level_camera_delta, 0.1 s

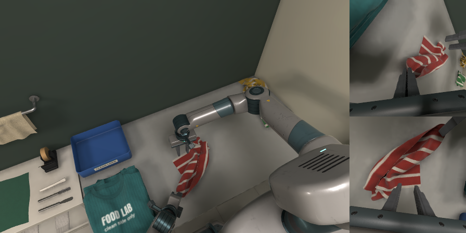R 7 1015 535, 1 100 0, -95 1 -33, 38. L -15 1068 323, 23 75 62, 31 -66 68, 2. Base. Camera 1119, -3 79 61, 100 4 0

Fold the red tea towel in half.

R475556497501497501500 L500500500500500500498 B500500500
